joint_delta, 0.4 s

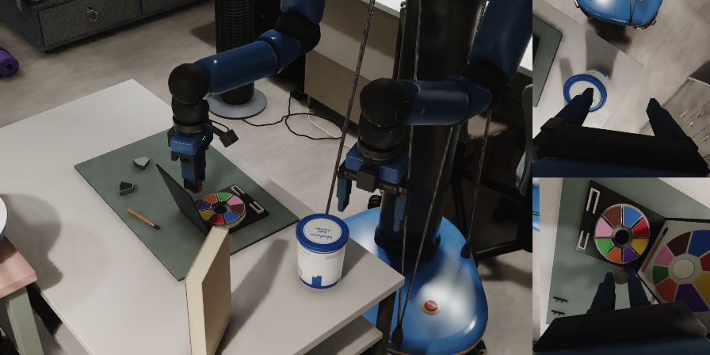R joints 11 6 93 0 -99 69, 467 -293 75, 0 0 -100, 99 17 0, 25. L joints -16 13 100 0 -114 16, 488 95 168, 0 0 -100, 0 100 0, 94. Torso joints 676. Base. Camera 1441 424 1004, -69 -39 -61, -50 87 1

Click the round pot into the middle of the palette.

R413491481504528587489 B500500500
